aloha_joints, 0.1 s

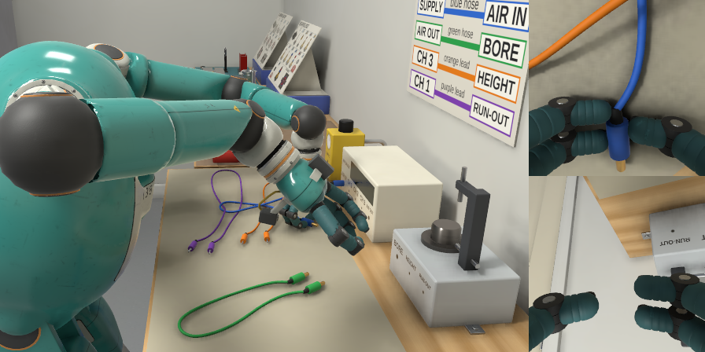R joints 54 101 -40 138 49 -71 -7, 469 -374 169, 71 -22 -67, 27 96 -3, 23, tips 0 -21 129, 12 19 130, -12 19 130. L joints 84 36 -67 90 78 -90 -74, 479 48 -1, -1 -1 -100, 81 59 -1, 11, tips 0 16 129, 12 -12 130, -12 -12 130. Torso joints 463. Base. Camera 236 -1039 512, 13 93 -34, 99 -13 2
[1.458, 0.630, -1.170, 1.576, 1.355, -1.567, -1.294, 0.08, 0.000, 0.016, 0.129, 0.012, -0.012, 0.130, -0.012, -0.012, 0.130, 0.942, 1.771, -0.692, 2.416, 0.858, -1.239, -0.114, 0.18, 0.000, -0.021, 0.129, 0.012, 0.019, 0.130, -0.012, 0.019, 0.130, 0.463, 0.000, 0.000, 0.000]

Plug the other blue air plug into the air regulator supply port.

[1.456, 0.629, -1.171, 1.575, 1.354, -1.566, -1.294, 0.08, 0.000, 0.015, 0.129, 0.012, -0.011, 0.130, -0.012, -0.011, 0.130, 0.943, 1.771, -0.691, 2.416, 0.859, -1.239, -0.114, 0.18, 0.000, -0.021, 0.129, 0.012, 0.020, 0.130, -0.012, 0.020, 0.130, 0.463, 0.000, 0.000, 0.000]
